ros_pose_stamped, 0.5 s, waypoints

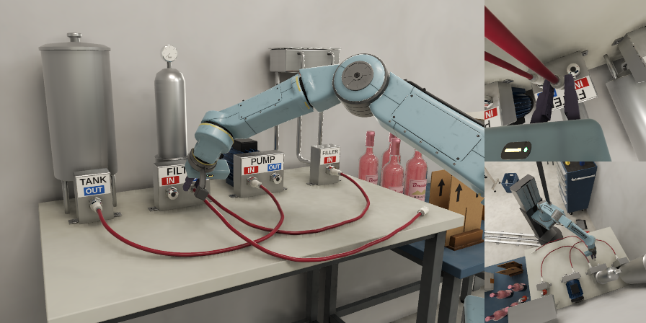R 812 -146 88, 57 -23 -79, 57 80 17, 17. Base. Camera 251 692 392, 43 -87 -23, -90 -44 0
pose: {position: {x: 0.8125, y: -0.1457, z: 0.0883}, orientation: {x: 0.312, y: 0.892, z: -0.016, w: 0.326}}
gripper: {position: 0.0170}
base: {forward: 0.0000, left: 0.0000, turn_left: 0.000}

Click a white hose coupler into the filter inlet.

pose: {position: {x: 0.8171, y: -0.1561, z: 0.0889}, orientation: {x: 0.328, y: 0.887, z: -0.024, w: 0.325}}
gripper: {position: 0.0000}
base: {forward: -0.0001, left: -0.0001, turn_left: 0.000}
